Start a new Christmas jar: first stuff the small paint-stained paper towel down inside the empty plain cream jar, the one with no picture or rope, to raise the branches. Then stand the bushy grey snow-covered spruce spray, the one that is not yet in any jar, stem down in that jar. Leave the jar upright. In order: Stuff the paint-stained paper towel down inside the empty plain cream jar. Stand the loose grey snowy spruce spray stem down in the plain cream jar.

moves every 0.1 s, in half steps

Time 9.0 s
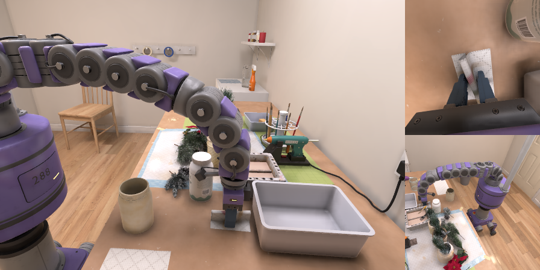C524 R522619366500600500509499600025e474523378

R498502501500498500490
R496502501500498500492
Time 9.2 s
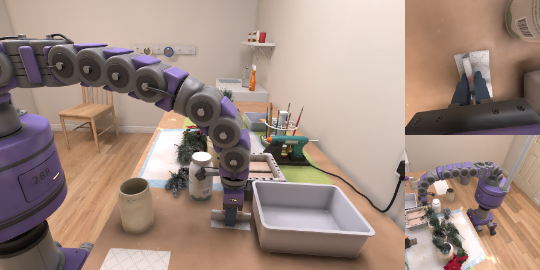C524 R522619366500600500509500600015e474523378

R496502501500500500493
hold
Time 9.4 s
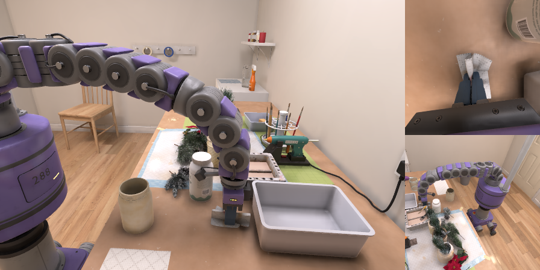C524 R522619366501600500508500600007e474523378

hold
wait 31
R496478501
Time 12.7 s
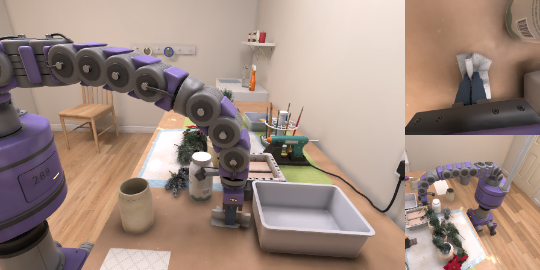C524 R522619366501600500508500600007e474523378

R494450500500502500500
R492420500500512500500
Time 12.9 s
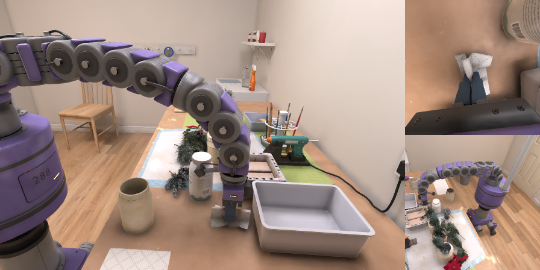C524 R522615367501600500509500600007e473518378

R488406499500522500500
R482398498502528500500
